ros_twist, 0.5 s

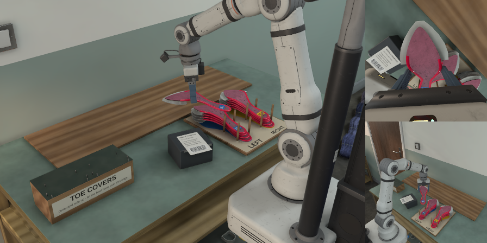R 500 9 169, -9 -5 -99, 72 -69 -3, 76. Base. Camera -419 921 833, 63 -59 -51, -68 -73 1

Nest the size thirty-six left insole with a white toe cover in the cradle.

twist: {linear: {x: -0.027, y: -0.185, z: -0.051}, angular: {x: -0.03, y: 0.12, z: -1.09}}
gripper: {position: 0.076}
cmd_vel: {linear: {x: 0.000, y: 0.000}, angular: {z: 0.000}}
